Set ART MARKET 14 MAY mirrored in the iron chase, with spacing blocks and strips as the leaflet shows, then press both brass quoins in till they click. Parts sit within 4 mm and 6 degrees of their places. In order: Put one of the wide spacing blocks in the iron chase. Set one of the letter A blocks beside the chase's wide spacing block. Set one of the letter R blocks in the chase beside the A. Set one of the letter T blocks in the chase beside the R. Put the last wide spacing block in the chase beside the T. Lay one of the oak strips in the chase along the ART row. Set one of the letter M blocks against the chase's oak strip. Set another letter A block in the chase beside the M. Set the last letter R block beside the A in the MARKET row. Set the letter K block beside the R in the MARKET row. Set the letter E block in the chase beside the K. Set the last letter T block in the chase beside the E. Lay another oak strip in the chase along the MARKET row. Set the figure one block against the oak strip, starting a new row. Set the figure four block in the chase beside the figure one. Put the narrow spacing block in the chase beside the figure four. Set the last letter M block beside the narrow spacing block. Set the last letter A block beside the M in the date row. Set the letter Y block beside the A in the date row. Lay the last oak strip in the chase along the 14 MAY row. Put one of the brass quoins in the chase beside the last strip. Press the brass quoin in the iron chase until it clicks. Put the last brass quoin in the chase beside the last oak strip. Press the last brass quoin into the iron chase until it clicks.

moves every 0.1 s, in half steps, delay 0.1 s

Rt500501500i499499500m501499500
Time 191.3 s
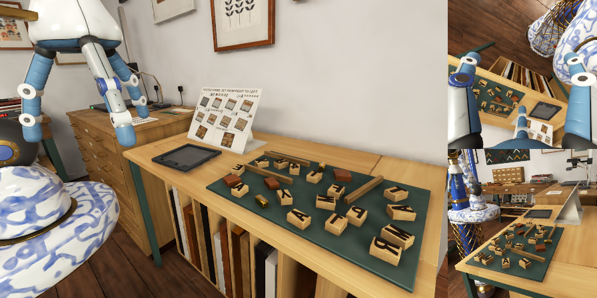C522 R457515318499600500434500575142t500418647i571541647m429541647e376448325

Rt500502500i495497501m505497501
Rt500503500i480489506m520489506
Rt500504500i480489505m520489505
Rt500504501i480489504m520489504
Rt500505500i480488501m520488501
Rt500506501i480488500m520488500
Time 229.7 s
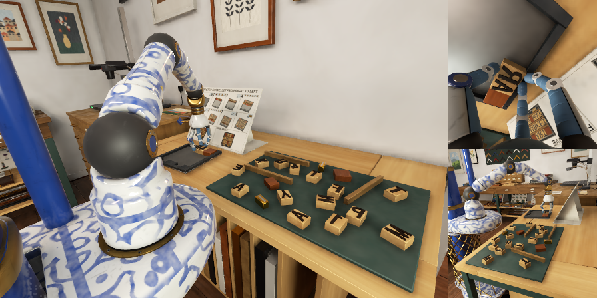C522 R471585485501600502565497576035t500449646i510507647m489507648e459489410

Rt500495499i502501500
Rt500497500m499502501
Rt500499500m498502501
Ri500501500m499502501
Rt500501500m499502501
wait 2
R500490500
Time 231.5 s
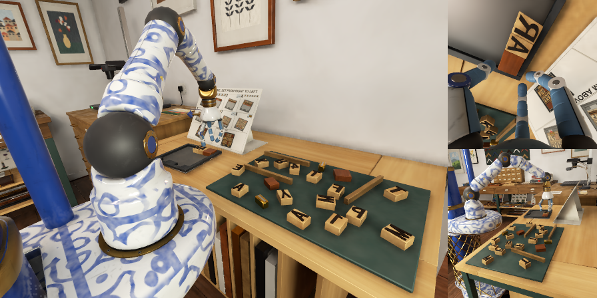C522 R488575471502600503569497572044t500442647i513508647m486508648e466475400

R600492420497512501500
R600492420500512500500
R599492422500512500500e532482467
R599494422497512501500
R599496422497512501500
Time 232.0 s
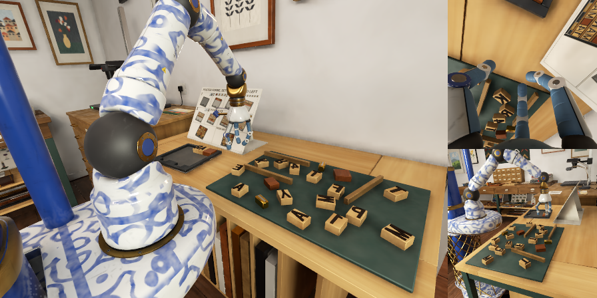C522 R515573450501600503577497564044t500442647i514508647m486508648e477468390

R599496422498510499500
R596496423498510499500
R599498422498512499500
R598498424500512500500
R596498423500512500500
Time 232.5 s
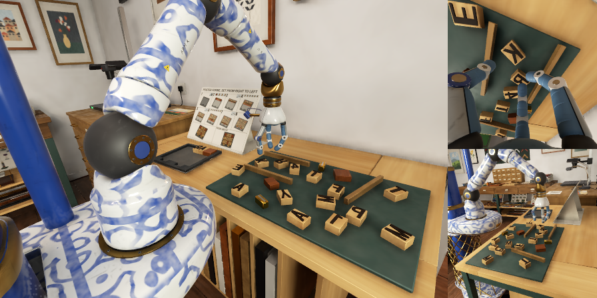C522 R542572428501600501584499555044t500442647i514508647m486508648e489467381

R597500421498512499500
R599500422498512499500
R599500422500512500500
R597502421500510500500
R597504421500510500500
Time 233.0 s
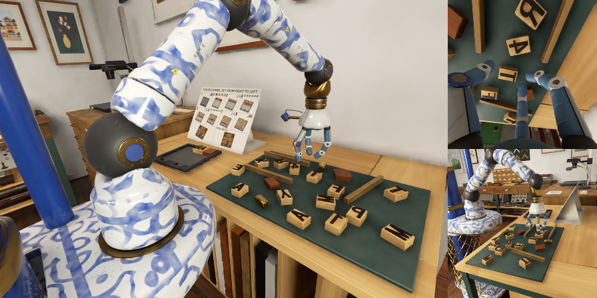C522 R569572406500600501589500545044t500442647i514508647m486508648e504472374

R598504424498512499500
R599506422499512497500
R597508421501512498500
R596508423500512500500
R585510433498510499500
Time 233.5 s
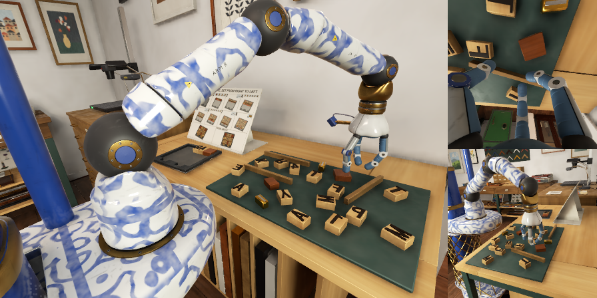C522 R596573384499600500594501535044t500442647i514508647m486508648e521487365

R571514443499508497500
R549514461
R531514478501504498500
R515508490
hold
